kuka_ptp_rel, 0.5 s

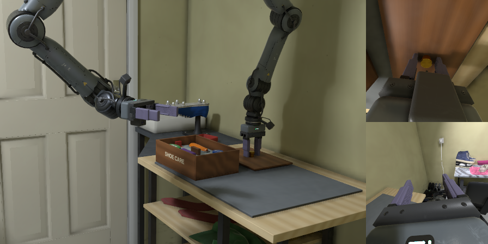R joints -17 40 -81 95 69 26 -151, 211 -130 302, 91 42 0, 42 -91 0, 76. L joints -15 56 -96 69 21 -13 -91, -119 458 37, 0 0 -100, 0 100 0, 46. Torso joints 772. Base. Camera 1313 -727 528, -84 50 -20, 51 86 2

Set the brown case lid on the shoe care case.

L: PTP_REL {A1 -0.03, A2 -0.09, A3 0.01, A4 -0.11, A5 0.02, A6 0.03, A7 0.01}
L: GRIP(13.8)
